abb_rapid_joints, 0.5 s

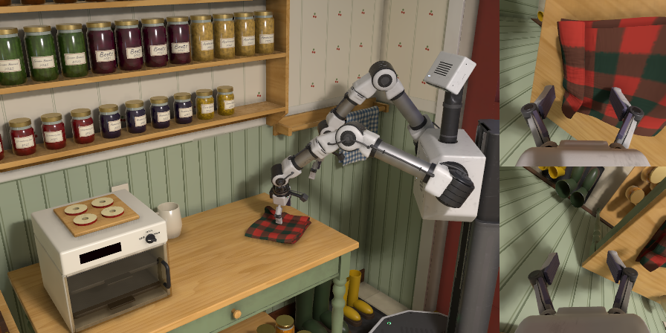R joints 148 -15 113 -3 -24 22, 545 -221 148, 21 -21 -96, 20 97 -16, 81. L joints 117 -17 66 39 -52 -26, 656 12 53, -4 -38 -92, 27 89 -38, 90. Torso joints 607. Camera 482 1867 971, 15 -92 -36, -99 -16 -1
T_ROB_R: MoveAbsJ [148.5,-14.7,113.0,-2.9,-24.2,22.2], vmax, fine, tool0;
T_ROB_R: g_MoveTo 80.6;
T_ROB_L: MoveAbsJ [117.0,-16.8,66.3,38.9,-52.4,-25.6], vmax, fine, tool0;
T_ROB_L: g_MoveTo 90.0;
Set_torso [606.7];

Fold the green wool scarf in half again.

T_ROB_R: MoveAbsJ [148.5,-14.8,112.9,-2.9,-24.3,22.2], vmax, fine, tool0;
T_ROB_L: MoveAbsJ [114.9,-21.7,60.4,45.1,-60.3,-22.7], vmax, fine, tool0;
